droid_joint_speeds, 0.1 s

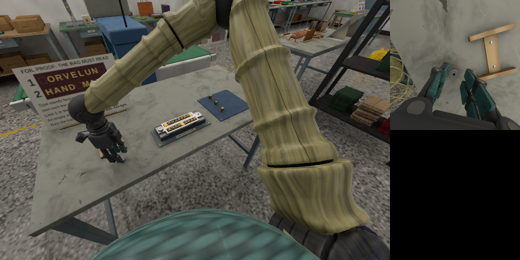R joints 124 9 61 113 -65 -59 19, 560 145 47, 1 0 -100, 93 -36 1, 36. Torso joints 512. Base. Camera 125 -29 542, 65 -25 -72, -36 -93 0

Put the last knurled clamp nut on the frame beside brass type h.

[-0.01, 0.00, -0.05, 0.06, -0.05, 0.07, 0.05, 0.68, 0.000, 0.000, 0.000, 0.00]
